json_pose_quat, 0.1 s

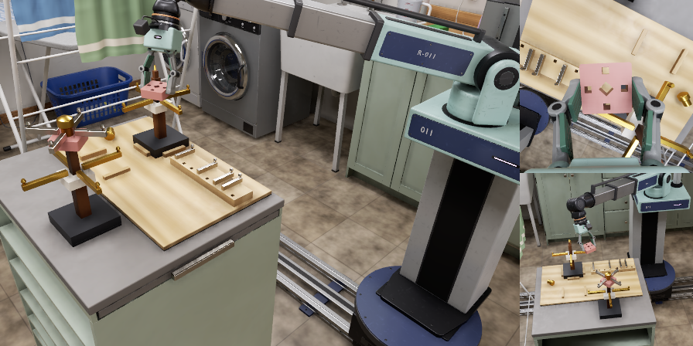R 685 -495 227, 35 19 -92, 46 -89 -1, 55. Base. Camera 1222 390 635, -60 -60 -53, -72 69 4
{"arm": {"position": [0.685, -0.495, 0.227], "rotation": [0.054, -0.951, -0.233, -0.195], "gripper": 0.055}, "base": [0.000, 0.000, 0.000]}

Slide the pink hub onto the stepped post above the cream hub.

{"arm": {"position": [0.652, -0.560, 0.266], "rotation": [0.084, -0.907, -0.358, -0.205], "gripper": 0.045}}
